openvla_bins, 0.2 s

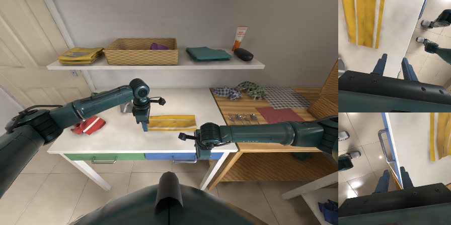R 133 176 569, 0 51 86, -1 -86 51, 29. L -112 63 589, 0 73 68, 2 68 -73, 40. Base. Head 0 43. Camera 1404, 0 -73 -68

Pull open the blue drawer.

120 146 137 138 128 128 68 128 128 128 128 128 128 92 128 128 128 128 128
